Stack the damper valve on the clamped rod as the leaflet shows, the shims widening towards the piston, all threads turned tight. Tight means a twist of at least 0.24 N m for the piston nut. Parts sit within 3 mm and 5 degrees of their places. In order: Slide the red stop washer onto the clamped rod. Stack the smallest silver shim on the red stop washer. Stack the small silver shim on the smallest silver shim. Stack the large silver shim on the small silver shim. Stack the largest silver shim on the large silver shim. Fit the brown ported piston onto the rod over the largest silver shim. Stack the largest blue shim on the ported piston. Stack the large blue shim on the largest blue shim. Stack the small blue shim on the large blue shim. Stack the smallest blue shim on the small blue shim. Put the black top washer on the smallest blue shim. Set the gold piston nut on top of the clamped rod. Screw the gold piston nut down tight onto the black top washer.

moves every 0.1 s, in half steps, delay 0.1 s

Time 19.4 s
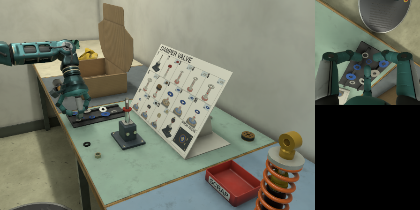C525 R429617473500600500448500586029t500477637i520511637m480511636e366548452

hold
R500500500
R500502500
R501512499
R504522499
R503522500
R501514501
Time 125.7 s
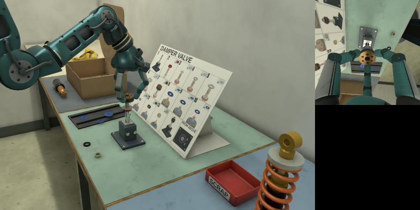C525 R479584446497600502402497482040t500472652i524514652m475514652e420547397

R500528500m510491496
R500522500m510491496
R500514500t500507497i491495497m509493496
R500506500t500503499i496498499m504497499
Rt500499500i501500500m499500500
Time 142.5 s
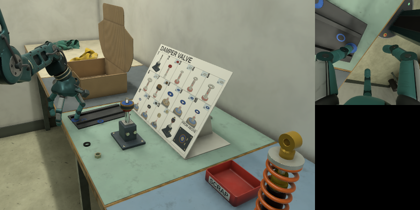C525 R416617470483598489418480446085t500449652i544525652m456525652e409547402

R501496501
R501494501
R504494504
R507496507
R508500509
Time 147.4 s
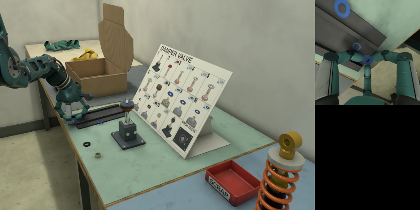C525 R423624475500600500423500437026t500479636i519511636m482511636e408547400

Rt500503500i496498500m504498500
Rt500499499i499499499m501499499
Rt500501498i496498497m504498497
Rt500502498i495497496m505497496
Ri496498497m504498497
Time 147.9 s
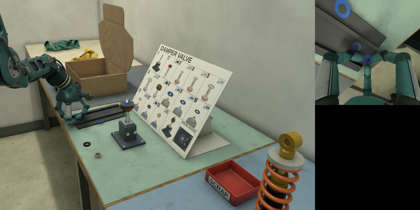C525 R423624474500600500423500437023t500479636i517510636m483510637e408547400

hold
hold
R500494500
R501486499
R503476497
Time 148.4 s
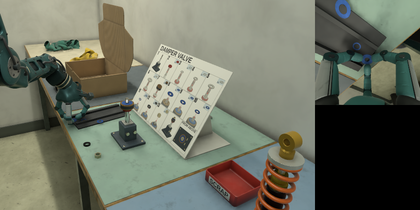C525 R423623475500600500423500437023t500479636i517510636m483510636e408547400

R509468495500502500500
R525460488500506500500
R545454478500510500500
R565450467500516500500
R577448459499520501500
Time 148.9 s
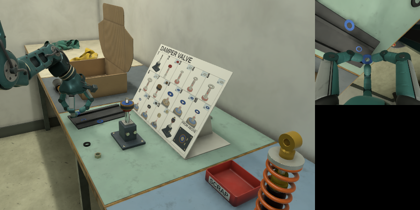C525 R430613471500600501419500441023t500479636i517510636m483510636e409548396

R581444458499522499500
R583444457499524499500
R583446457499526499500
R582446460500526500500
R582444460500526500500
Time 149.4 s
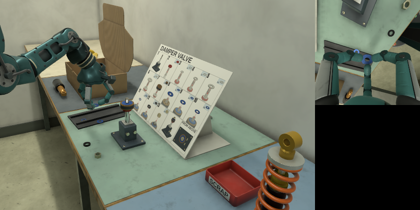C525 R451599460500600500409500459023t500479636i517510636m483510636e410548391

R582444460499524499500
R580448460499522499500
R572452463499518499500
R561458469499514499500
R549468474499512499500
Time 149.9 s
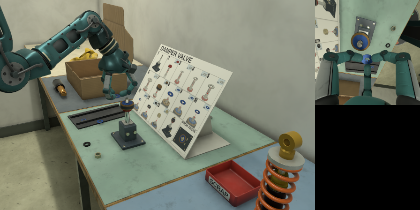C525 R471586450500600501403500478023t500479636i517510636m483510636e415548395

R539482480500508500500
R528498486499504501500
R516510494499502499500i497497498m504497497
R506516497i497497498m504497497
Ri497497498m503497497
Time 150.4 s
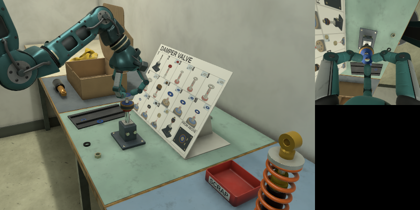C525 R479584446500600500401500483023t500479636i517510636m483510636e419547397

R499504499500500500500i497497498m503496498
R500500500i497497498m503496498
Ri497497498m503496498
Ri497497498m503496497
R500502503i497497498m503496497
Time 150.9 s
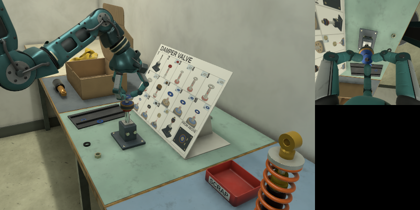C525 R479585446500600500401500483023t500479636i517510636m483510636e419547396

R500502506i497497498m503496497
R501504504i497497498m503496497
R501504501i497497498m503496498
R500510500i497497498m503496498
R500514500i497497498m503496498
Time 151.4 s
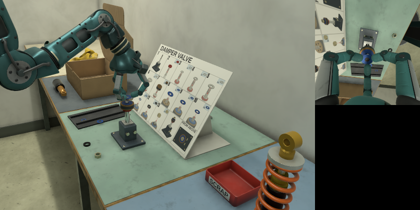C525 R479586447500600500401500483023t500479636i517510636m483510636e419547397

R500518500i497497498m503496497
R500518500i497497498m503496497
R500514500i497497498m503496497
R500508500i498497498m502497498
R500504500t500501500i499499500m501499500
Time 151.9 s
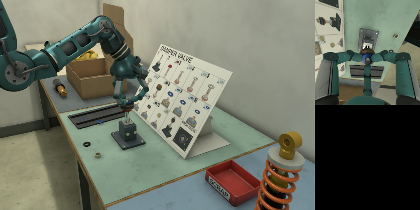C525 R479590447500600500402500483023t500479636i517510636m483510636e418547396

Rt500499500i501500500m499500500
Rt500498500i501501500m499501500
Rt500497500i502501500m498501500
Rt500494500i506504500m493504500
hold
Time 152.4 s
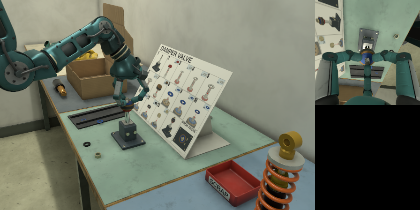C525 R479590447500600500401500483027t500477636i518511636m482510636e418547396

Rt500497500
hold
hold
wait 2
R500476500t500498500i502501500m498501500
R496456504500496503500t500493503i507504504m493504504
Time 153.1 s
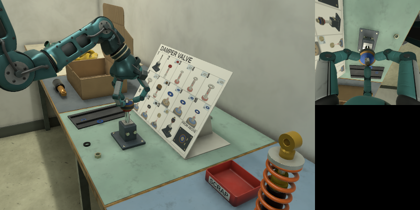C525 R479590447500600500401500483038t500473636i524514636m476514636e418547396

R469470520498488504500t500490508i512507511m489506511
R442504537497480508500t500484516i512507514m488507514
R422534548494474511500t500483513i515508512m485508512
R419552550494472514500
R417562552495468515500
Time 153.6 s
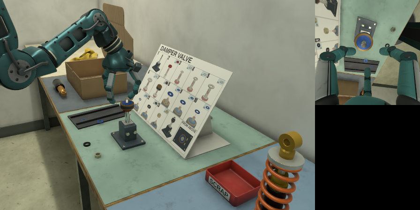C525 R469587453495600498405495471071t500456651i538522650m462522650e418547398

R420562552495468515500
R423558549495470513500t500499499
R427556548497474511500
R440552538498480510500
R456548526498486507500
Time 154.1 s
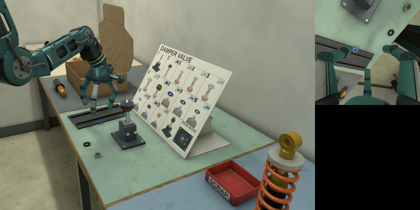C525 R448603466486598489417482447084t500450652i544525653m456525653e415547402

R477540513
R491530505
R500516500
hold
hold
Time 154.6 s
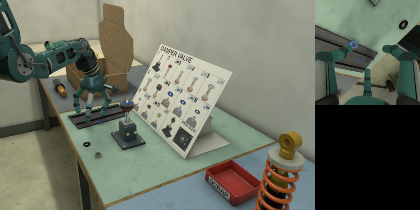C525 R442612469483598487421479442084t500450652i544525653m456525653e415546405

hold
R503512500
R506524500
R506524500
R501518499
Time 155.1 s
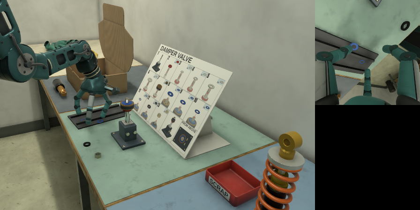C525 R442615469483598488421479442084t500450652i544525653m456525653e416546405

R496510496
R490502493
R484498488
R478500485
R475500482
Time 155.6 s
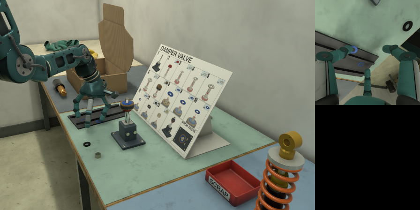C525 R441617468483598488421479442084t500449652i544525653m456525653e415546403

R477500481
R484500488
hold
hold
hold
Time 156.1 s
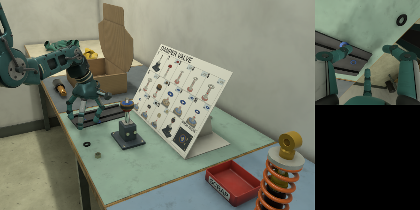C525 R436617465483598488421479442084t500450652i544525653m456525653e412547399

R501496501
R504492502
R510492507
R516496512
R521500516
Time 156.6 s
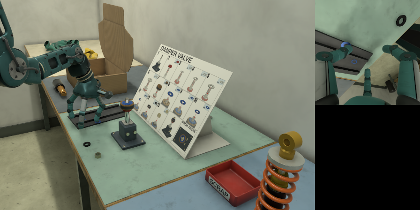C525 R437616465483598488421479442084t500450652i544525653m456525653e413547400

R521504516
R514506512
R504508504
hold
R500502500
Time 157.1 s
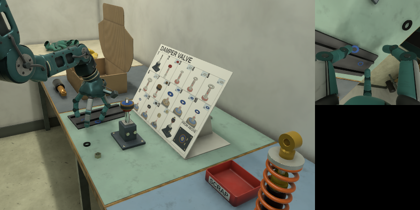C525 R441617469483598488421479442084t500450652i544525653m456525653e415546404

R499500499
R496500496
R493500495
R492500494
R490500493
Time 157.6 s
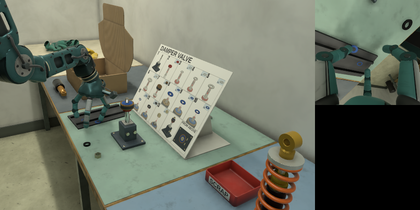C525 R440617468483598488421479442084t500450652i544525653m456525653e414546403

R488500490
R486500488
R484500488
R485500489
R488502490
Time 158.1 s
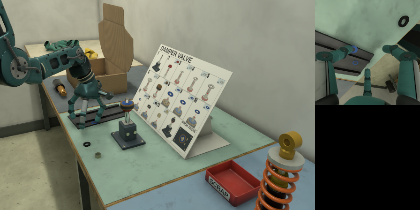C525 R437617465483598488421479442084t500450652i544525653m456525653e413547400

R492500494
hold
R500500500
hold
hold
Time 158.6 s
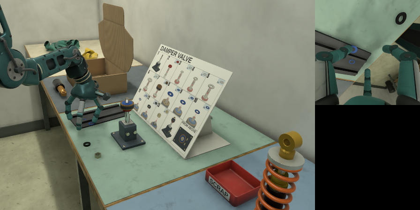C525 R435617464483598488421479442084t500450652i544525653m456525653e412547398

R493500495
R486500491
R481500485
R479500484
R482500486
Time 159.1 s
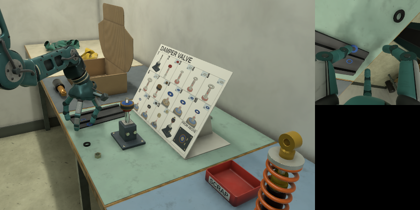C525 R433617462483598488421479442084t500450652i544525653m456525653e411548396

R486500491
hold
hold
R500500500
hold
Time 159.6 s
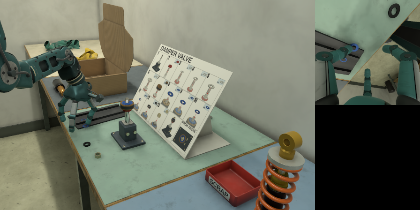C525 R430617460483598488421479442084t500450652i544525653m456525653e410548394

R500500500
R501500501
R503500500
R507500493
R510500488
R505500487
R495500491
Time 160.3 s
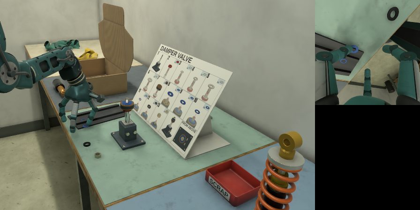C525 R431617459483598488421479442084t500450652i544525653m456525653e410548393

R489500494
R489500494
R490500495
R490500495
hold
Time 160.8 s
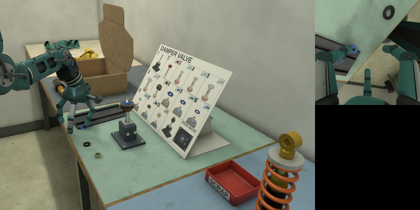C525 R429617457483598488421479442084t500450652i544525653m456525653e409548391

hold
hold
R501496501t500498501i502501500m499501500
R506490503t500493501i506504500m494504500
R506474503500502500500t500493500i507504500
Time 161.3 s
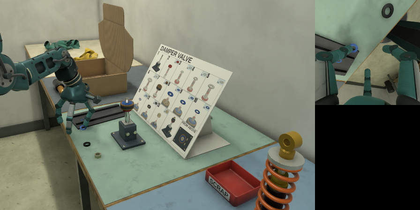C525 R429617457483598488421479442085t500449652i544525653m456525653e409549390

R507462499499506496500
R513462496499516487500
R521472494499524482500t500499500
R526482493499528479500
R529490493498530477500
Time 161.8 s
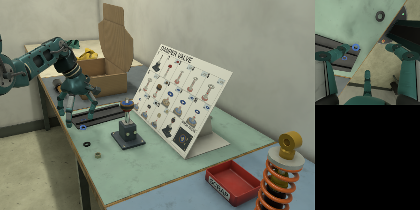C525 R432609457489599489414485451099t500442652i550529653m450529653e409549390

R529496493497530479500
R529500493497530479500
R530506491498530477500
R529512493499528479500
R520520495499516487500
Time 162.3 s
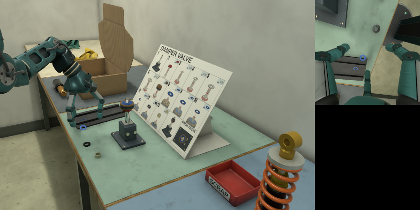C525 R440608455506599488403503476099t500442652i551529653m450529653e409548392

R509524498499506496500
R501518499
hold
hold
hold
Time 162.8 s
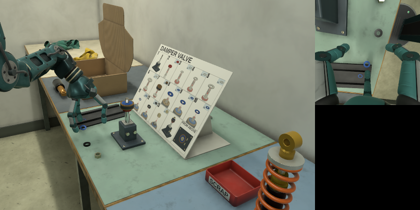C525 R443612454511599487402508484099t500442652i551529653m450529653e409548394

R501512501
R503524503
R503524503
R500516500
R501508499
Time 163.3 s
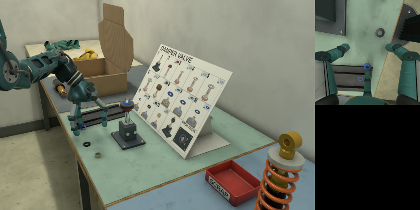C525 R443616454510599487402508483099t500442652i551529653m450529653e410548395

R503502494
R506500492
R509500489
R510500488
R510500488
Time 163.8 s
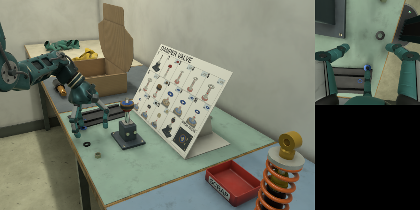C525 R444617453510599487402508483100t500442652i551529653m450529653e410548394

R506500492
hold
hold
hold
R504500496
R507502490499500499500
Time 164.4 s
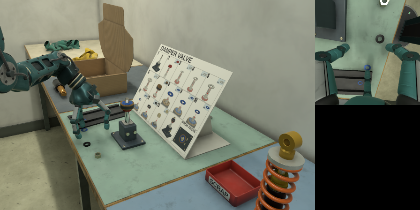C525 R445617451511599487402508483100t500442652i551529653m450529653e409548392

R507504490
R503506494
R501508499
hold
R503502497
